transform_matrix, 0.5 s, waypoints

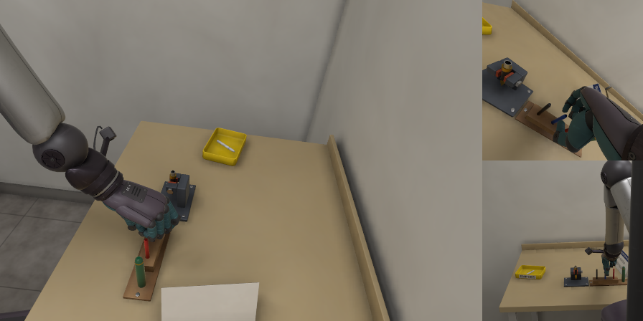R 542 -7 57, 8 -2 -100, 96 -25 9, 8, tips 18 30 107, 18 63 108, 7 44 74, -10 40 66, -21 39 60. Camera 566 -447 582, 23 76 -61, 97 -20 12
matrix: 0.251 0.964 0.083 0.542 0.968 -0.251 -0.019 -0.007 0.003 0.085 -0.996 0.057; gripper: 0.008; thumb: 0.018 0.030 0.107; index: 0.018 0.063 0.108; middle: 0.007 0.044 0.074; ring: -0.010 0.040 0.066; little: -0.021 0.039 0.060

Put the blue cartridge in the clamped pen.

matrix: 0.251 0.964 0.083 0.543 0.968 -0.251 -0.019 -0.007 0.003 0.085 -0.996 0.055; gripper: 0.000; thumb: 0.018 0.036 0.107; index: 0.019 0.054 0.108; little: -0.021 0.039 0.059
